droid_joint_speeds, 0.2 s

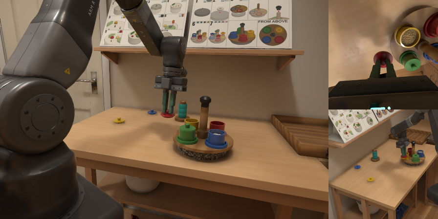R joints -13 36 88 1 64 3, 516 40 988, -14 -2 -99, 17 -99 -1, 14. Torso joints 496. Base. Camera -36 -376 1168, 76 60 -25, 62 -78 3

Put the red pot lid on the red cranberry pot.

[0.34, 0.27, -0.65, -0.05, 0.38, -0.31, 0.94, 0.000, 0.000, 0.000, 0.00]
